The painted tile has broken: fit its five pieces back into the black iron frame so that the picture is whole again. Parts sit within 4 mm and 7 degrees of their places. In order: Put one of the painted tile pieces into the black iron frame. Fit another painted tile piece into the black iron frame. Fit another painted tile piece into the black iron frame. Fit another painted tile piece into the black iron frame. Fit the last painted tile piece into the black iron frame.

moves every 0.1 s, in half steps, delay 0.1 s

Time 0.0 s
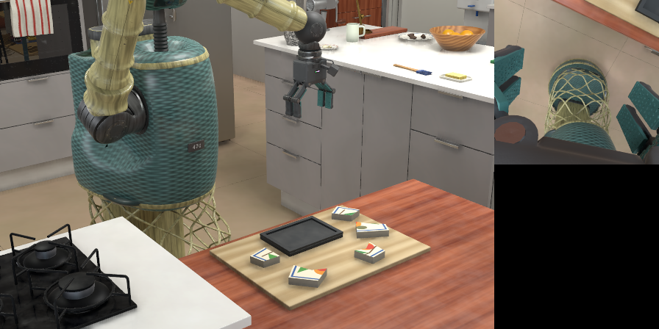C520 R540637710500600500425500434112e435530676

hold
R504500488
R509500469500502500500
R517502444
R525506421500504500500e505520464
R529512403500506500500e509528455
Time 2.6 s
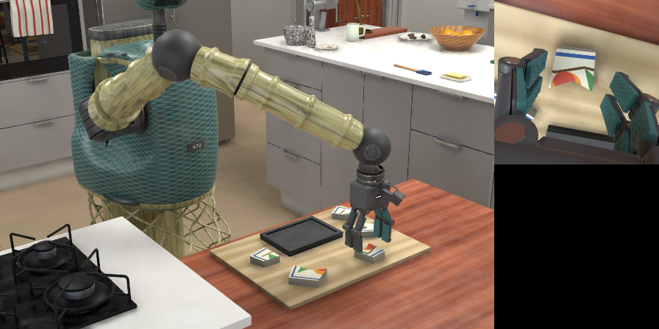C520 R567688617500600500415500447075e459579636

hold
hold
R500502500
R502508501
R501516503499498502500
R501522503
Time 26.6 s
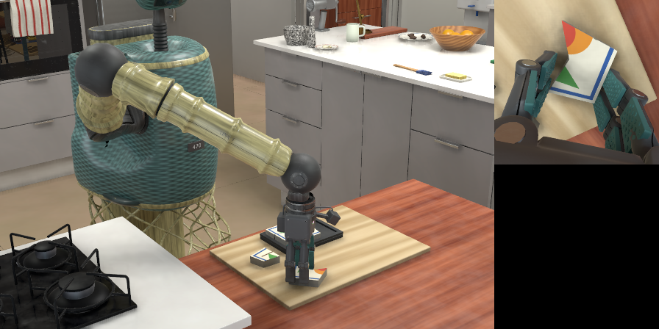C520 R525693593499600500475500403056e420582617

R502468501e487492503
R500460504500504500500
R503466515500516500500
R507478530500530500500
R509486552500550500500
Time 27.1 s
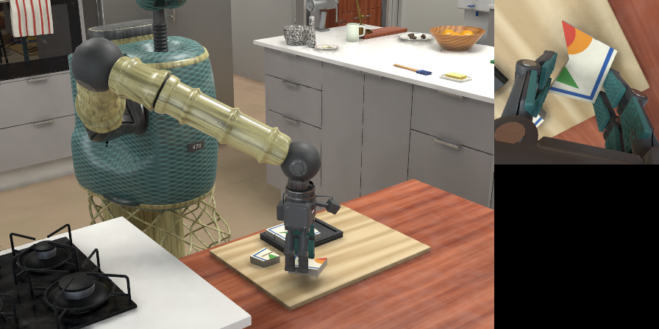C520 R525686594499600501469500405056e419578619

R512490569500566500500e523454534
R516488580500578500500e532448543
R515490584500586500500e540442554
R516492587502588501500e546438564
R516494587502588501500e551440571
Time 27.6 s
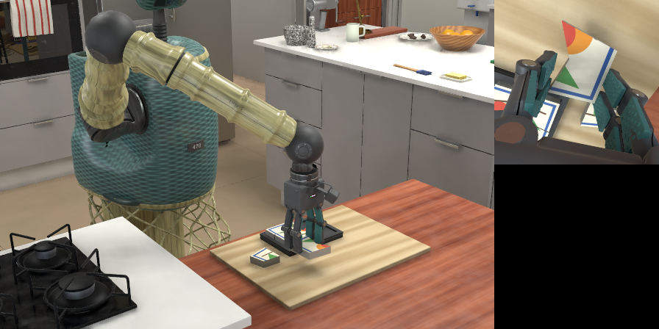C520 R529683612500600500418500443056e426565630

R516496587499588502500e553442576
R514496588499590502500
R515496586500590500500
R515498586500588500500e556452593
R515500582500582500500
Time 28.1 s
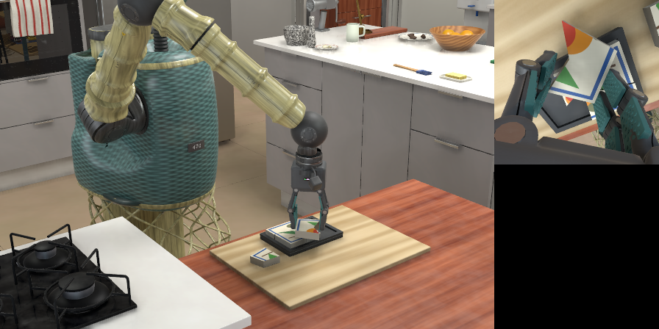C520 R533682636499600500403499524056e442548653

R514502574502574501500
R511504557502560501500
R508506542500544500500e529488553
R504506527500528500500e518494531
R502504514500516500500e511498514
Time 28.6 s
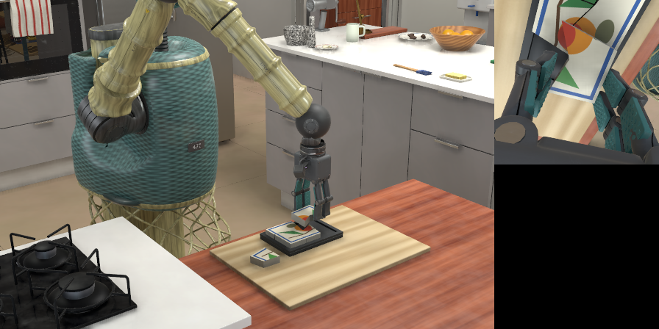C520 R537683654499600500437499577056e454540675

R500504504e507500504
R499506502e504502500
R500504500
hold
hold
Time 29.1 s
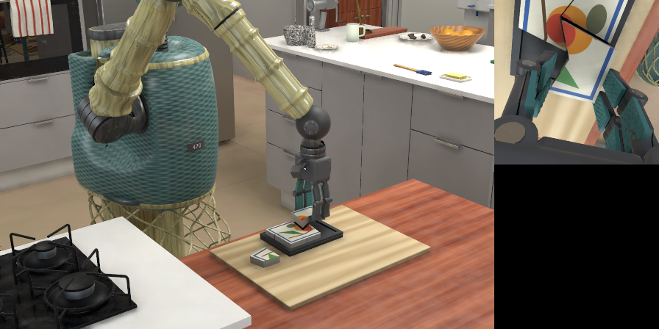C520 R537685656499600501442499582056e456540677

hold
R500500500
R500502500498502499500
R500506500
R500510500
R502512496
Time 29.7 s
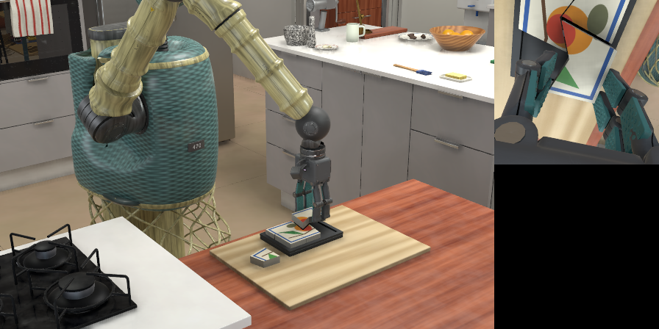C520 R537686656500600500443500582056e457540677

R501512494
R499512497
R500512500
R499510502
R501506503
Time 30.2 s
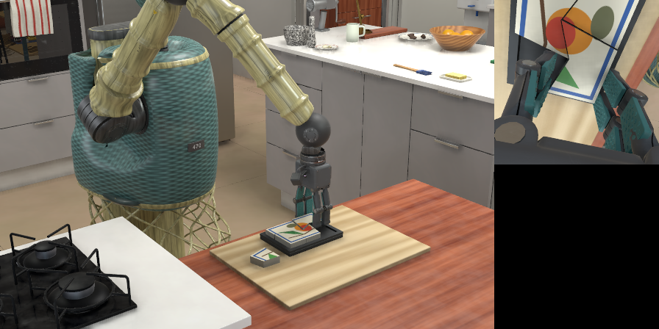C520 R537690655500600500443500582056e459543676

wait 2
R500500500
hold
R500502500500500500510
R500502500500500500507
hold
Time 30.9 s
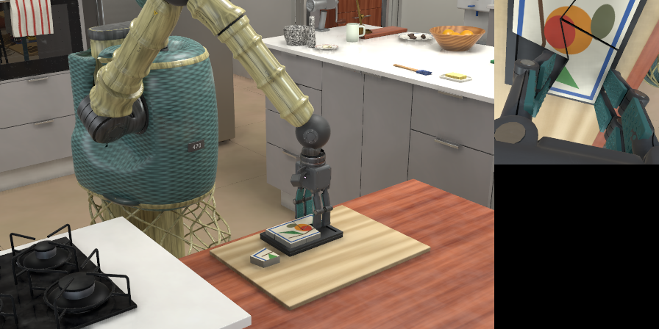C520 R537691655500600500443500582063e459543676

hold
R499496502
R499484502
R498470499
R489470486500498500500
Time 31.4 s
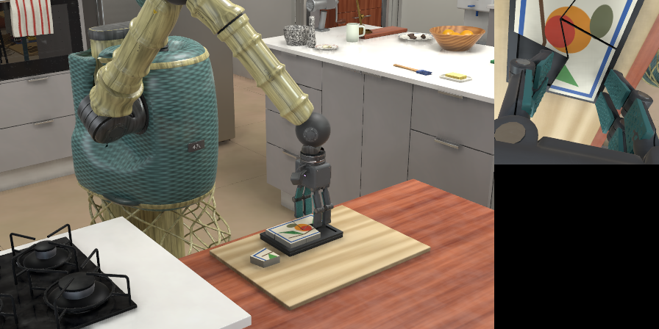C520 R537688655500600500443500582063e459542677

R479480471500494500500e466494474
R466488451500492500500
R456490437500490500508
R447494428500488500500
R442498421500486500500e442506441
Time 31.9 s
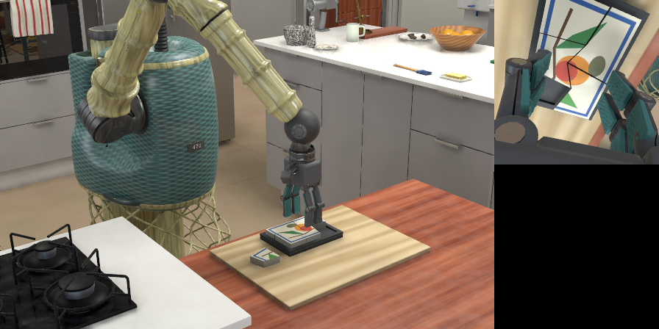C520 R528684643500600500437500578071e449540670

R440502415500486500500e441512439
R442504416499486502500e445514445
R446508425499488502500e452514453
R451510433500488500500e458514459
R459512443500490500500e467514468
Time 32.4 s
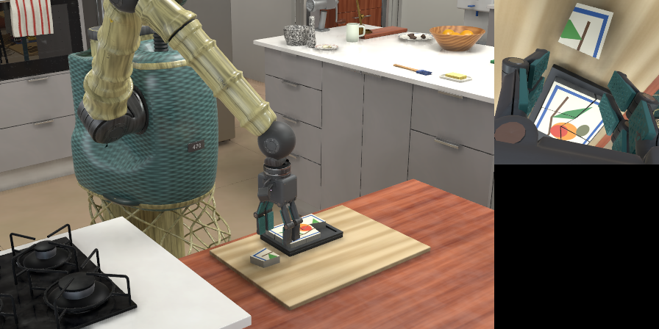C520 R512685622500600501428500569071e433543655

R469512460499492502500e479512476
R482512478e489508486
R491510487
hold
hold
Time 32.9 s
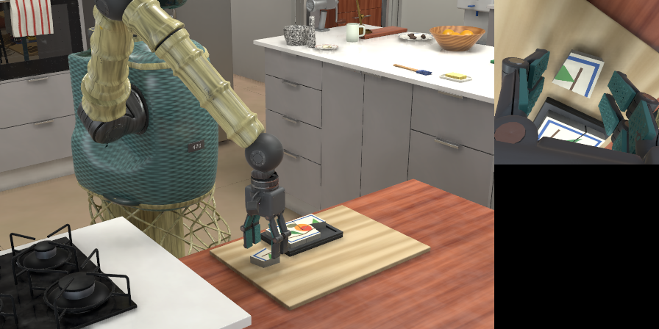C520 R506688613499600501424499566071e427546648

hold
hold
R500506500500498500500
R500512500
R502516501
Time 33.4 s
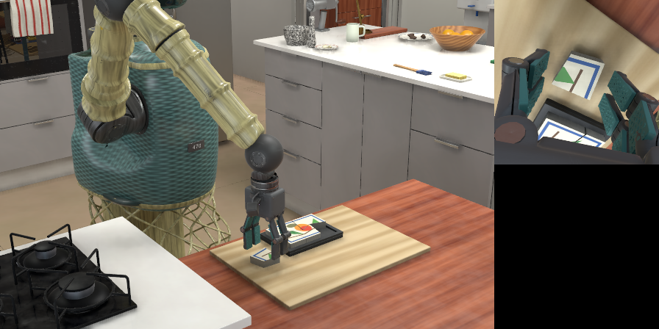C520 R506689613499600500424499565071e428546648

R502514501
R500510500
R500506500498500499475
hold
hold
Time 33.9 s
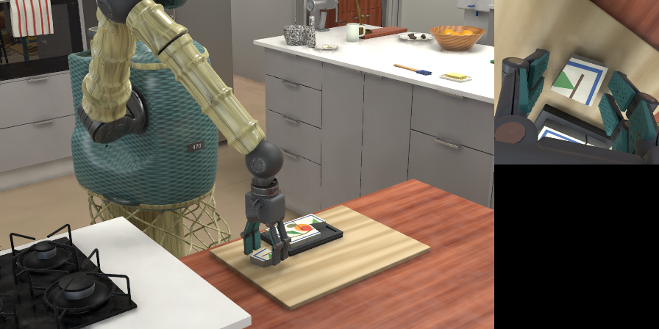C520 R506692613499600500424500565067e430548647

hold
hold
R500492500
R500482500
R499468502
R501460503502498501500
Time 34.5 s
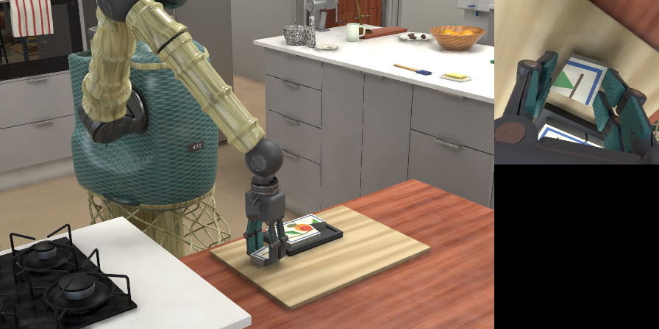C520 R506691613500600500424500565054e429547648

R508468506502484501500e478496495
R514482512500468500500e482504486
R522490518500452500500e487512482
R529490526500436500500e486518475
R536490532500422500500e487524469
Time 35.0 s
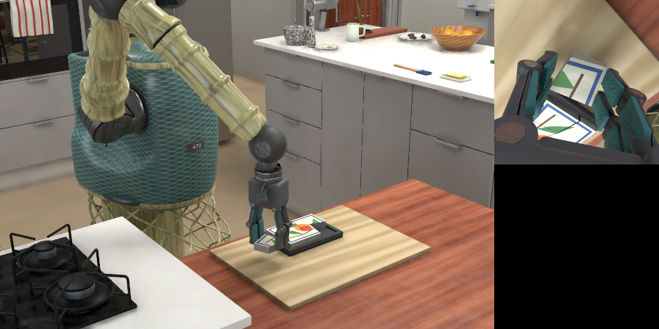C520 R510683616499600500408499540054e424547646

R536492534501416498500e490528466
R538494535501414498500e493530465
R538494535500414500500e498534465
R538496535500414500500e501536467
R538498535501414498500e505536469
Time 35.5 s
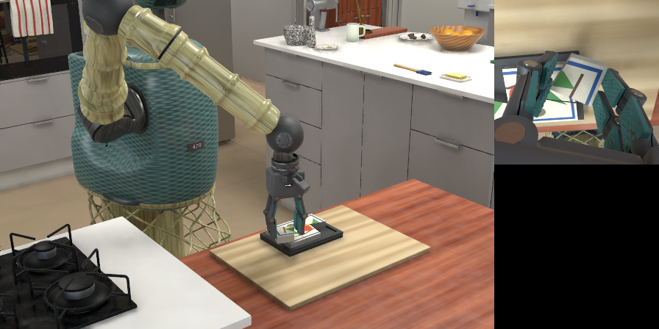C520 R519682624499600500405499469054e422554638

R536496534501414498500e507536472
R536496534500414500500e512538472
R539498533500414500500e517538475
R539500533500414500500e520536479
R538500535501412498500e522536480
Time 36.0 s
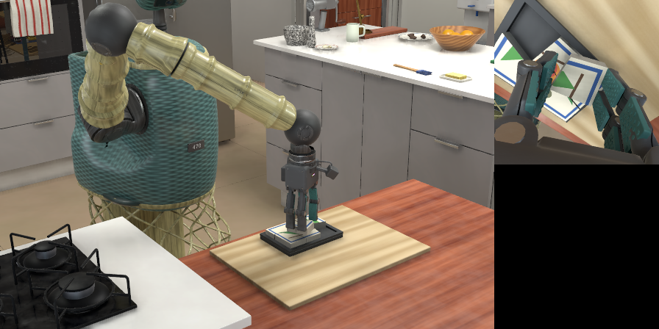C520 R530681634499600500459500409054e425564631

R538500535501414498500e523536480
R536502532500420500500e524536483
R532504530500426500500e524534488
R526504524501440498500e519526489
R518504518501456498500e515520492
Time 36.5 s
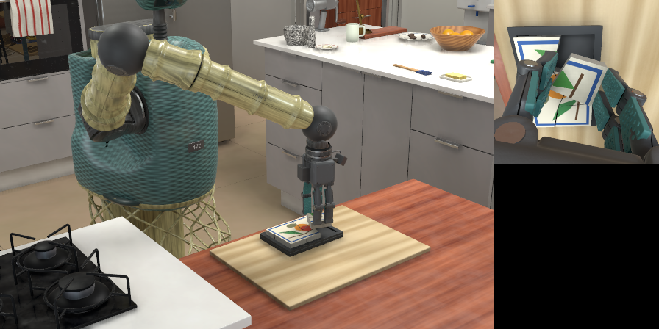C520 R540682643499600500536501407054e432573626

R511504510500474500500e509514496
R506506505500486500500
R503506504
R501506503
R500504500
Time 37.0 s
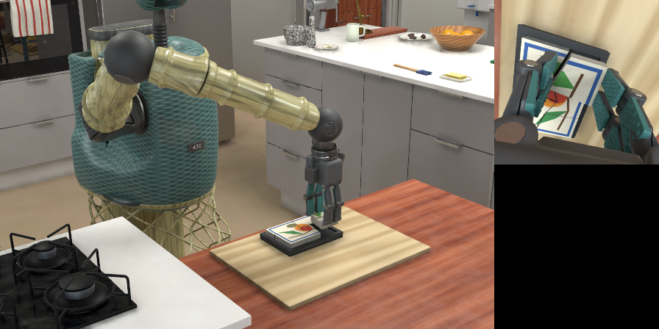C520 R543684645499600500558501418054e435577625

hold
hold
hold
R499502502
R500506500
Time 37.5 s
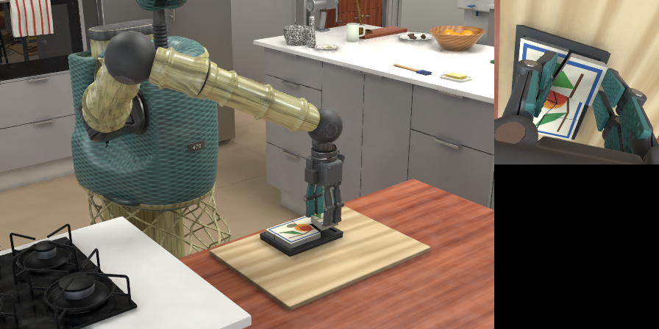C520 R543684645499600500557501418054e435577625

R500510500
R500510500
R497510501
R495510502500498500500
R497510501503498504500
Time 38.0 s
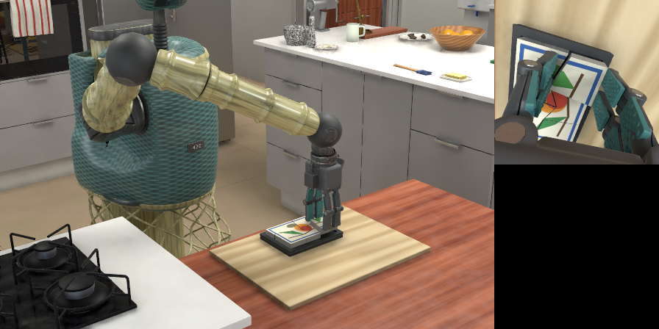C520 R542687645499600500557501418054e436578625

R500508500506500505500
R503508499508500506500
R501506498510500507500
R501502498507500504500
hold
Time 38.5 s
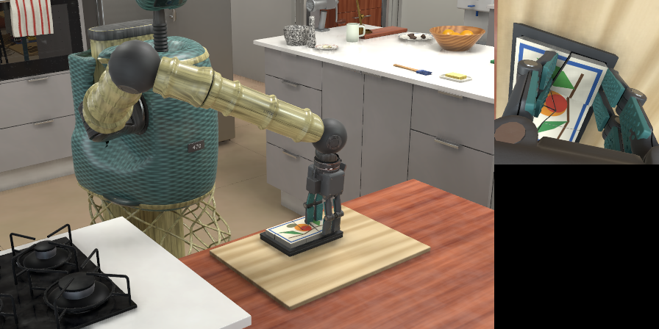C520 R542689645494600507558509419054e437582623

hold
hold
R500500500500500500510
R500500500500500500507
hold
